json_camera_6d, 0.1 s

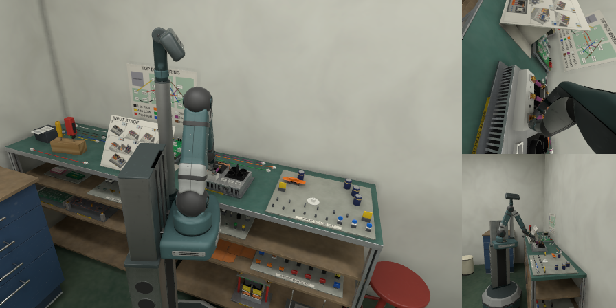R -90 89 1522, 38 66 65, -44 -48 76, 0, tips 14 35 124, 16 57 126, 6 44 70. Base. Camera 867, 4 -89 -45
{"arm": {"position": [-0.090, 0.089, 1.522], "rotation": [-0.810, 0.577, -0.108, -0.444, -0.482, 0.755], "gripper": 0.000, "thumb": [0.014, 0.035, 0.124], "index": [0.016, 0.057, 0.126], "middle": [0.006, 0.044, 0.070]}, "base": [0.000, 0.000, 0.000]}

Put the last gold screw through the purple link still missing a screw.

{"arm": {"position": [-0.090, 0.089, 1.522], "rotation": [-0.810, 0.576, -0.109, -0.445, -0.482, 0.754], "gripper": 0.000, "thumb": [0.015, 0.037, 0.124], "index": [0.016, 0.055, 0.126], "middle": [0.006, 0.044, 0.071]}, "base": [0.000, 0.000, 0.000]}
